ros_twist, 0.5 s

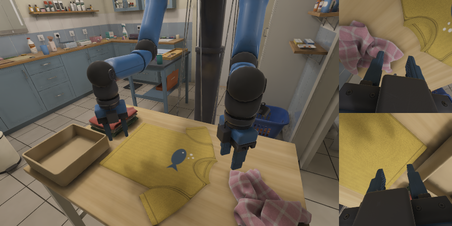R 635 -108 915, -1 0 -100, 74 -67 -1, 45. L 584 273 919, 0 1 -100, -73 -68 0, 45. Base. Camera 951 287 1284, -74 -42 -53, -46 89 -5

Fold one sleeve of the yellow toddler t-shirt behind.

right_twist: {linear: {x: 0.007, y: -0.032, z: -0.024}, angular: {x: -0.01, y: 0.00, z: 0.59}}
right_gripper: {position: 0.045}
left_twist: {linear: {x: 0.046, y: -0.071, z: -0.027}, angular: {x: -0.01, y: 0.01, z: -0.60}}
left_gripper: {position: 0.045}
cmd_vel: {linear: {x: 0.000, y: 0.000}, angular: {z: 0.000}}
